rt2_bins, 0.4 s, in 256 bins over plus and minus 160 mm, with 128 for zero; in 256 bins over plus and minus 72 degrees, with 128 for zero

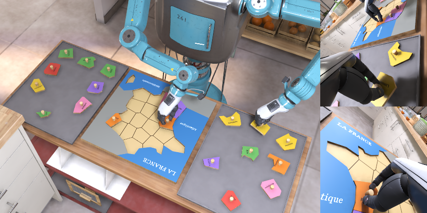R 504 69 38, 0 0 -100, 91 -41 0, 8, tips 15 31 124, 15 64 126, 6 45 69. L 369 415 72, 0 0 -100, -73 69 0, 2, tips 15 -33 124, 16 -57 126, 7 -45 63. Base. Camera 1258 395 1281, -52 -25 -81, -45 90 1

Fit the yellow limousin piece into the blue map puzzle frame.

0 128 127 134 128 128 128 219 128 124 128 128 131 127 128 128 129 145 71 137 128 128 104 255 128 128 128 128 128 128 128 128 128 128 128 128
